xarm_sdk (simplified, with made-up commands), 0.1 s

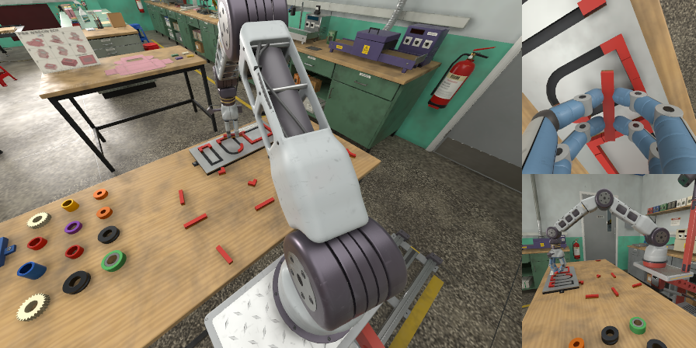R 937 -178 65, 0 0 -100, 91 -42 0, 8, tips 18 -12 146, 18 12 146, -18 12 146, -18 -12 147. Base. Head -36 47. Camera 270 143 574, 55 -40 -74, -59 -81 0
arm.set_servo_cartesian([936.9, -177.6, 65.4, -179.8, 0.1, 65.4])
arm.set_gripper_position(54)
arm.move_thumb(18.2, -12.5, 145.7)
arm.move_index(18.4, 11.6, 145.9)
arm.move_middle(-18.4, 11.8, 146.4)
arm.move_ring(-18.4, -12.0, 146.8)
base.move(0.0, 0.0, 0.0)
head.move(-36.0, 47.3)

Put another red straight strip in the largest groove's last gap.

arm.set_servo_cartesian([951.8, -235.6, 64.4, -180.2, 0.7, 76.4])
arm.set_gripper_position(0)
arm.move_thumb(18.2, -2.4, 141.3)
arm.move_index(18.4, -2.6, 139.9)
arm.move_middle(-18.4, -4.9, 139.1)
arm.move_ring(-18.4, 4.9, 139.5)
base.move(0.0, 0.1, 0.0)
head.move(-35.9, 47.3)
